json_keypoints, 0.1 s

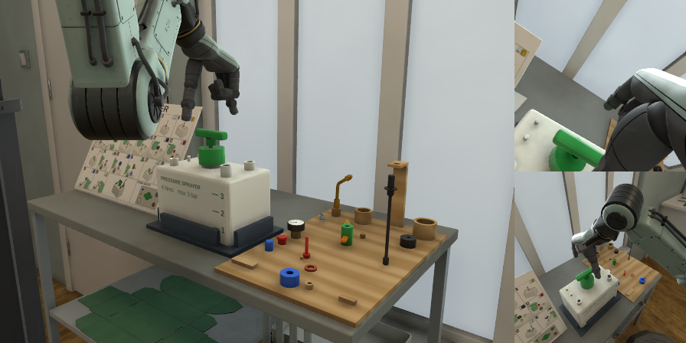R 127 516 275, -1 1 -100, 62 78 0, 83, tips 19 -13 147, 20 125 148, 8 52 90, -13 49 79. Base. Camera 301 -458 385, -7 97 -24, 100 7 -1
{"arm": {"points": [128.3, 514.1, 395.2, 94.8, 475.4, 275.1, 158.8, 555.8, 275.3], "thumb": [19.2, -13.2, 147.3], "index": [20.0, 125.0, 148.4], "middle": [7.7, 52.3, 89.6], "ring": [-13.3, 48.5, 79.2]}, "base": [0.0, 0.0, 0.000]}

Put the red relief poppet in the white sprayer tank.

{"arm": {"points": [132.0, 511.0, 395.1, 98.8, 473.2, 275.0, 162.3, 551.6, 275.2], "thumb": [19.2, -10.3, 148.0], "index": [19.5, 122.1, 149.1], "middle": [7.7, 52.0, 90.3], "ring": [-13.3, 48.0, 79.1]}}
